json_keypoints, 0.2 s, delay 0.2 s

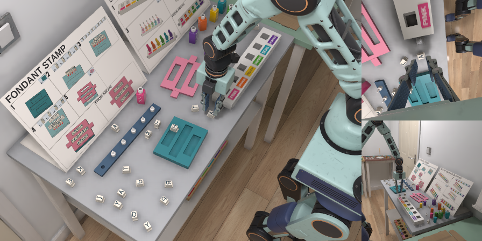R 414 37 62, 1 1 -100, -100 -8 -1, 26. Base. Camera 75 722 1156, 30 -45 -84, -83 -55 0
{"arm": {"points": [413.5, 36.1, 182.3, 437.3, 39.3, 62.5, 391.4, 35.5, 62.1]}, "base": [0.0, 0.0, 0.000]}

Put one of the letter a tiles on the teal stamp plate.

{"arm": {"points": [413.6, 35.8, 155.0, 437.4, 39.0, 35.2, 391.4, 35.2, 34.9]}, "base": [-0.2, -0.1, 0.000]}
